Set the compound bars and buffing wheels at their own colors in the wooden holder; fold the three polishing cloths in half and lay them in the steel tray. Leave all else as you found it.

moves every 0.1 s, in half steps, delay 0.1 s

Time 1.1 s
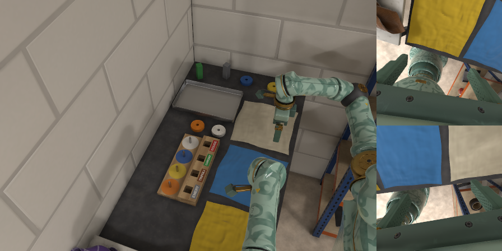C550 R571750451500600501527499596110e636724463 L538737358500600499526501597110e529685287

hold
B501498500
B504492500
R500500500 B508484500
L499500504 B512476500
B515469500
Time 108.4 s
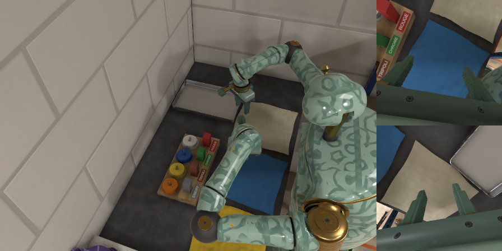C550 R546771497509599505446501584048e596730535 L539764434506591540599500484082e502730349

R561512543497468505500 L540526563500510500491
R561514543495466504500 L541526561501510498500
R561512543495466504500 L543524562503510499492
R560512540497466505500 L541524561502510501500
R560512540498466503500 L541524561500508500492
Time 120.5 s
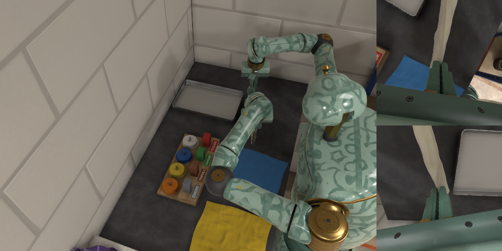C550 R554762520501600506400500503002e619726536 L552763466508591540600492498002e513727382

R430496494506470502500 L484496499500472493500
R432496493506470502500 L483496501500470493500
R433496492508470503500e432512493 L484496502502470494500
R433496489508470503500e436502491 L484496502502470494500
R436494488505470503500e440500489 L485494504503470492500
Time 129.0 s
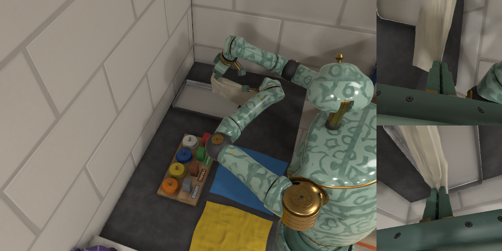C550 R520760536471593524446505416002e597747526 L562761506496572569543439566002e515730416

Le506530502
Le509542501
R497498505 L498498503501500498500e509536501
R489498512501498503500 L496500514504498498500
R481496518502494504500 L489500524506496494500
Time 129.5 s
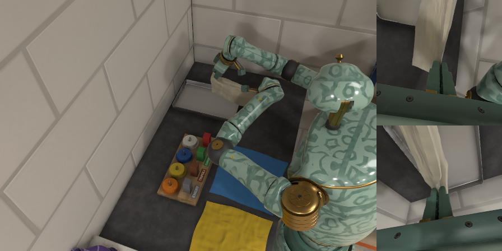C550 R519760537471593524446505416002e597747526 L561761507497572569543438566002e516737416

R474498521502494504500 L485498531507496493500
R469498525504494505500 L480498534510496492500
R464500529504492508500 L475500538511494491500
R462500532504492508500 L472500542511494491500
R461498534503492507500 L473498544513494492500
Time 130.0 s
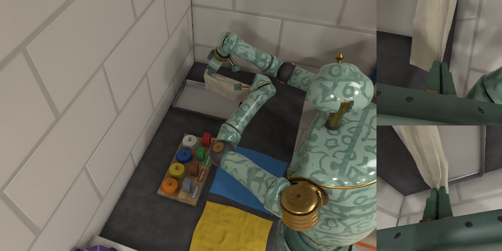C550 R510761544466591523452505412002e591747522 L554761518497566575534430563002e518741417

R460496531504492508500 L473498544513494492500
R460498531504492508500 L473498544513494492500
R462498532504492508500 L473498544513494492500
R462498532503492509500 L473498544514496490500
R460498531503490509500 L473498544514496490500
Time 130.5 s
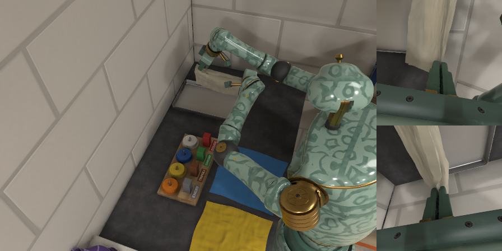C550 R500761553459589522459504409002e584741519 L546762530497558582525421556002e522744419

R460500531503490507500 L473498544513494492500
R465504527503492507500 L476504539512494493500e517498511
R473512523503496507500 L482514531511496495500
R481526514504496505500 L492526519
R491540503 L498538506504500498500
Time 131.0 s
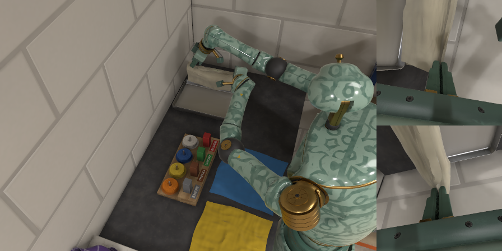C550 R492763560455587520464504407002e579735516 L539764539495551586519416551002e526744422

R493546488 L500544493501502498500
R491542477502500501500 L497540479497502501500
R488536468504500501500 L493534467493502503500
R485534461506500499500 L491532463491502503500
R486534460506500499500 L491534463489502502500e477510477
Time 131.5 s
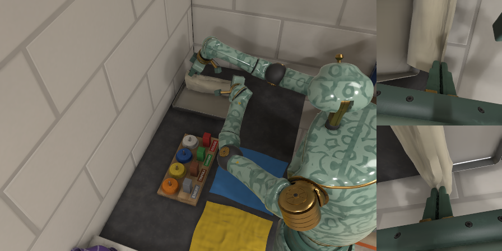C550 R490775554455586523465507407002e579743514 L537776534494554584521418554002e524752417

R486534460508500498500 L492534461489500502500e476506479
R486536460508500498500 L492534461488500504500e478508478
R486536460508500498500 L492534461486502503500
R485534461508500498500 L489534462486502503500
R485534461508500498500 L491534463485502504500e491518482
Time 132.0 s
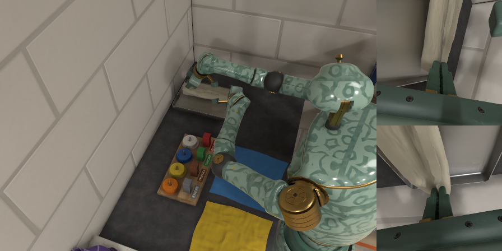C550 R486785545458586530465515408002e578750510 L533785524492563578524426563002e518754412

R487534462509500497500 L492534466485502504500
R490534465509500497500 L492534468485500504500
R489530469508500498500 L494530470485500504500
R491524474508498498500 L495524475488500504500
R493520481507500500500 L496520481491502503500
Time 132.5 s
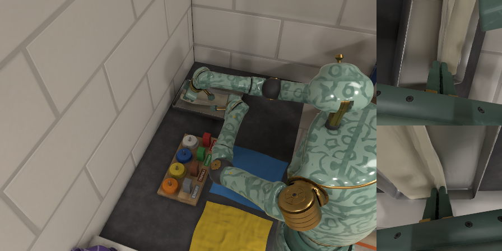C550 R483793537460584537466524409002e575754505 L530794516489571569527435571002e517757409

R497516483504500501500 L500516486492502502500
R498510489503500499500 L502508489
hold
L504500498498500499500
hold
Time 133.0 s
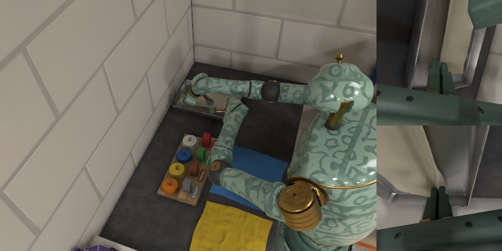C550 R482795535461584539466526410002e575755503 L529796514488574567528438574002e517757408

hold
L504498498
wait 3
R499500494 L504498498
R497500491
R496500488e499492502 L503498495
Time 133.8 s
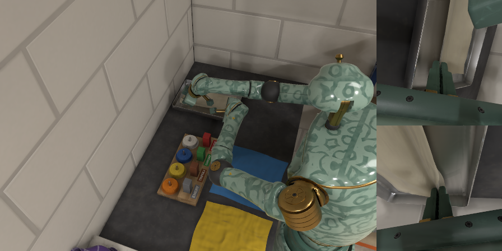C550 R482795534461584539466526410002e574755503 L529796514488574566528438574002e516757408

R497502486e499490504 L503500492
R497502486e498494503
R496502488e497496501 L503500495
R497502491e498494503
R498500492e498494503
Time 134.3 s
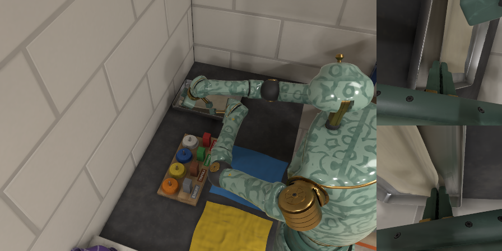C550 R481796531461584539466526410002e574752503 L529796513488574566528438574002e516758407

Re501498503 L504498498
hold
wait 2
R502500501500500500516 L504498498500502500516
L504496498
R502500501
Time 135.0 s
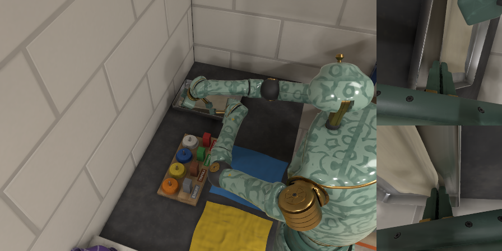C550 R481796531461584539466526410018e574752503 L529796513488574567528438573018e516757407

hold
R503500499
hold
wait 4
L501496498
hold
